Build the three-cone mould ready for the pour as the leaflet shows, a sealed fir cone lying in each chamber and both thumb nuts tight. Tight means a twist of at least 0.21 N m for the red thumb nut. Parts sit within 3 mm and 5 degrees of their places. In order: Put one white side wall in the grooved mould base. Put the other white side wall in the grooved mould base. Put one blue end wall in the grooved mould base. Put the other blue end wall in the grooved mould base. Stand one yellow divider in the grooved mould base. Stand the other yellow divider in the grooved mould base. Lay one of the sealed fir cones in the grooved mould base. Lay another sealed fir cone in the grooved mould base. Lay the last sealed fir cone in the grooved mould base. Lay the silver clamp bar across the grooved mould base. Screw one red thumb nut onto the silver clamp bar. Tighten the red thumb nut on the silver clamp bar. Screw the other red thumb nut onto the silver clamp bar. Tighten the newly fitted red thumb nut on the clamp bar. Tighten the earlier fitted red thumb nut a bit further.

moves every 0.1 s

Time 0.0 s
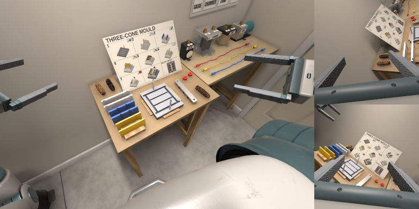C553 R573578344417521552546475585128e638618244 L399581345533531589579543456128e389636250 E475553

R500499499 L500499499
L499499499
L498498500501500502500
L495496502503499504500
L491492504505498508500e494497497
L487488507507497512500e490495496
L482484510509496516500e486492494
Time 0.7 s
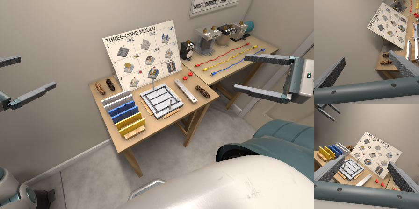C553 R573578344417521552546475585128e638618244 L397580346529530591577549459128e388636250 E475553

R499499498 L478480512511495521500e483491493
L474476514513494525500e481489492
L471471514515493530500e478487490
L468465514517492535500e476485488
L467460513518492540500e474484487
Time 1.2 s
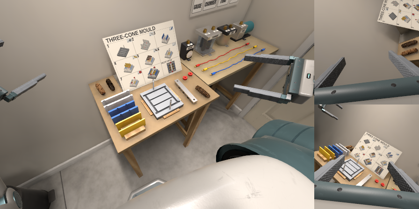C553 R573579344417521552547475585128e638618244 L387571352513521597558578475128e380631247 E475553

L468455511519491545500e472481485
L470450508520491550500e470479483
L473445505520490555500e469477481
L478442501520489560500e469475479
L485440497520488565500e469472478
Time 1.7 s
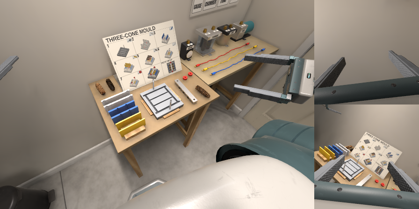C553 R573578344417521552547475585128e638618244 L376552356495498600498600502128e369622241 E475553

L494439493520488569500e468470475
L504441489520487572500e469469474
L515445485520487575500
L526451482520487578500
L537459479520487580500
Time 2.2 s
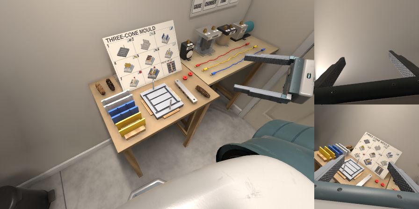C553 R573578344417521552546475585128e638618244 L377531353496466594417553515128e357610231 E475553

L546467477521487582500
L552474475523487583500
L554481475525488583500
L554488475527489583500
L551497476529490581500
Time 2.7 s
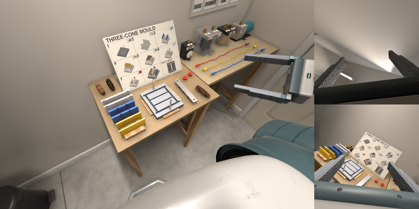C553 R573578344417521552547475585128e638618244 L395520345529451582415448498128e347595221 E475553

L546508478529492580500
L540520481529494577500
L530531483527495575500e488462488
L520542485525497573500e489463486
L508551486522498570500e491463486
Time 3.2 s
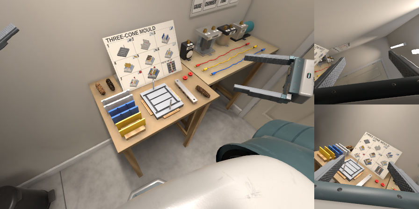C553 R573578344417521552547475585128e638618244 L410527338564471571499407463128e342581216 E475553

L497556487519500567500e492466484
L486559488516502563500e494470486
L476559488513503559500e495472485
L468558488510504554500e497476488
L462554487507505550500e497478486
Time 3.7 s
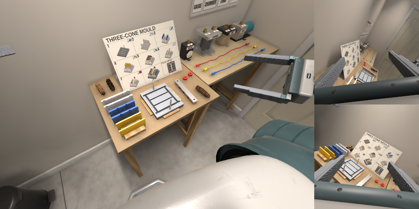C553 R573578344417521552546475585128e638618244 L406549333572514568563446445128e340570210 E475553

L460549485504505545500e498481488
L459543485502505540500e498482488
L460537485501505534500
L463530486500504529500
L468524487499503524500
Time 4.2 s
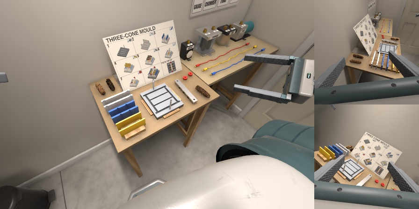C553 R573578344417521552547475585128e638618244 L390566328560546565577486438128e339564205 E475553

L474519489499503519500
L481513491499502514500
L488507494
hold
hold
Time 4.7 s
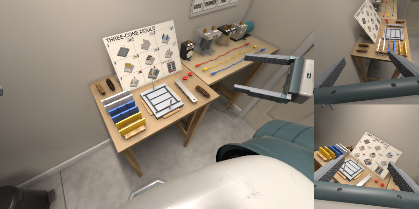C553 R573578344417521552546475585128e638618244 L383571326553557563577500436128e339562204 E475553

L500500499
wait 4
L501498498
hold
hold
hold
L501499499
hold
hold
hold
R501499501501500500500 L501499499
R500499504502500499500
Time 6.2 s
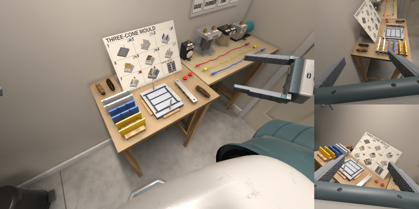C553 R573578344417521552546475585128e638618244 L383571325552557563577500436128e339562204 E475553

R499499509505501499500
R498499514507501498500
R497498519510501497500
R496497525512502495500e500503518
R495496530515502495500e500503521
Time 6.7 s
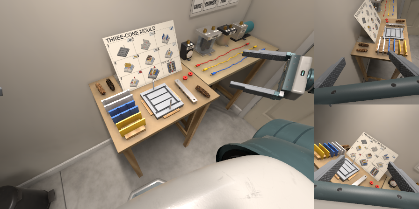C553 R572578349418518554546466582128e638620249 L383571325552557563577500436128e339562204 E475553

R494495535518503493500e500503524
R492494540521503492500e499505529
R490491543523504490500e499506533
R487489547526505489500e498505536
R485486549529505487500e498504539
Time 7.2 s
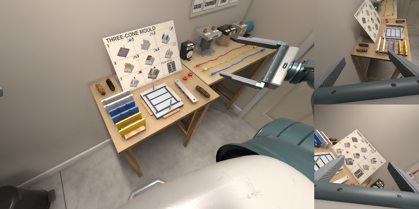C553 R569576365422511561544441567128e637622260 L383571325552557563577500436128e339562203 E475553

R483483550532506485500e497503542
R481480551534506483500e496501545
R478476551537507481500e495499547
R475471550540508479500e495496549
R473467547542509477500e495494551
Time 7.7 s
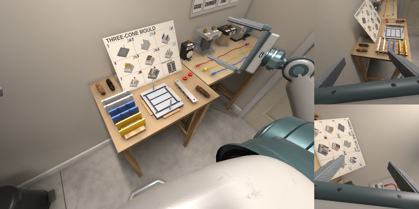C553 R561569384428499569531410530128e636622277 L383571325552557563577500436128e339562203 E475553

R470462543545509475500e495491552
R466458537548510473500e495487552
R463454531550510472500e495484552
R459452524553511470500e495481551
R456450516556512469500e495478551
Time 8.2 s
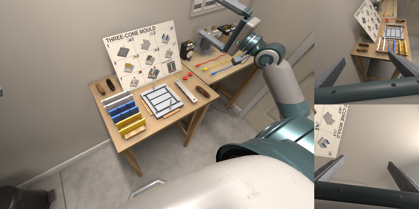C553 R548553399432479571497405468128e635617296 L383571325552557563577500436128e339562203 E475553

R453449506558512468500e495474549
R450450496561512468500e496471547
R448454486563512468500e496468544
R447459477565512468500
R446467468567512468500
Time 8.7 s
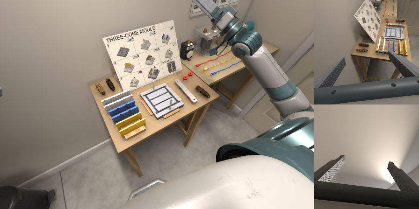C553 R529535399429457555457465417128e633606313 L383571325552557563577500436128e340562203 E475553

R447476460569512468500
R448488453570510469500
R451500448571508470500
R456513445571506471500
R462527444571503472500e506455517
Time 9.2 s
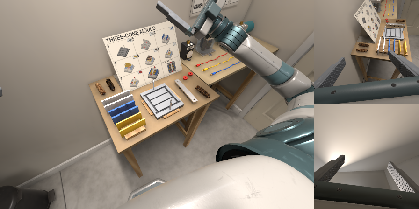C553 R510530383415452522450558436128e634591324 L383571325552557563577500436128e340562203 E475553

R469539445571501474500e508456513
R478548450569498475500e507457511
R486552456566496477500e505463509
R493553464563494479500e504467508
R499550473558493481500e501473508
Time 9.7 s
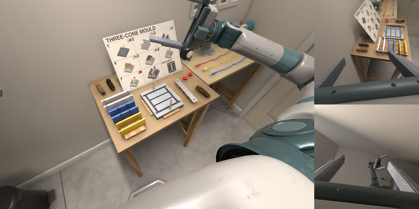C553 R500546365403478489477597511128e636577328 L383571325552557563577500436128e340562203 E475553

R502546482554492482500e498479509
R504540491549493484500e495483510
R504535499545493485500e494486511
R504530506542494486500
R505525512539494486500
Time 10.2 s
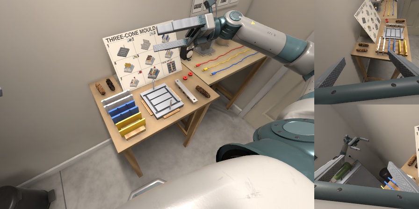C553 R501562362404511476492573568128e635570331 L383571325552557563577500436128e340562203 E475553

R505521516536495486500e489491514
R506518521533496487500e490490513
R506515523531497487500
R507512525528498488500
R508509525526499489500
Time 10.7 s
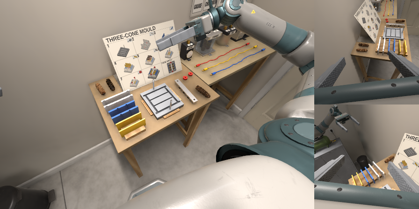C553 R503569370409537482497538592128e632566336 L383571325552557563577500436128e340562203 E475553

R508507525523499489500e493491509
R508505524521499490500
R507503523519500491500
R507502520516500492500
R507500518513500493500
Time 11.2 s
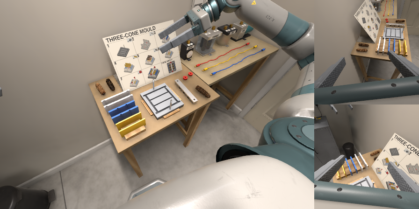C553 R505571379415552493499512599128e630563338 L383571325552557563577500436128e340562203 E475553

R506500514511500494500
R505499511508500496500
R504500507506500497500
R503499504
hold
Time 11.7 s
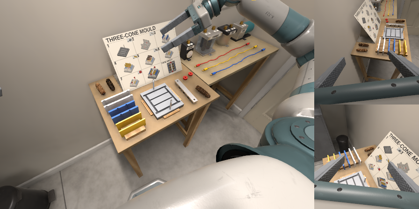C553 R507572383418557499499501600128e629562339 L383571325552557563577500436128e340562203 E475553

hold
R500499500
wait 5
R501498497
hold
hold
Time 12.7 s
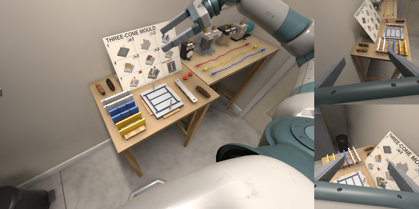C553 R507571384418557499499500600128e629562340 L383571325552557563577500436128e340562203 E475553

hold
hold
R501499499500501500460 L501499499500500501460
R501499499500501500460 L501499499500500501460
R501499499500501500460 L501499499500500501460
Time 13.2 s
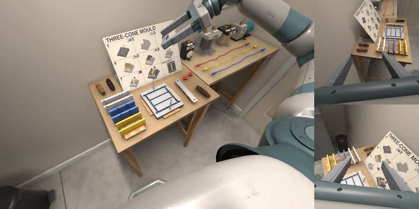C553 R507571383418557500500500600086e629562339 L383571325552558563577500436087e340562203 E475553

R501499499500500500461 L501499499500500500461
hold
hold
hold
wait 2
B499498500
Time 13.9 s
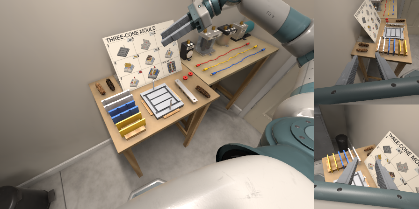C553 R507571383418557499500500600050e629562339 L383571325552558563577500436050e340562203 E475553

B496491502
B491481504
B486471506
B482461507
B478453509
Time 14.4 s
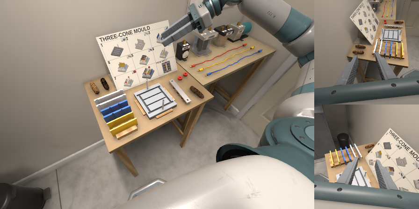C553 R508571383418558500500500600050e628562339 L384571325552557563577500436050e338562203 E475553

B475446510
R501500500 B472441511
B471438512
L501499499 B470436513
B470436513
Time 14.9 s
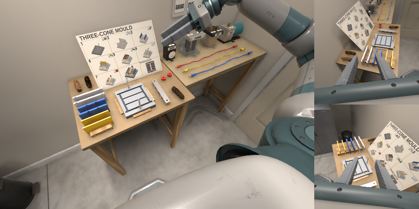C553 R507571383418557499500500600050e626562339 L383571325552558563577500436050e336562204 E475553

B471437512
B473441511
B475446510
B478453509
B482461508
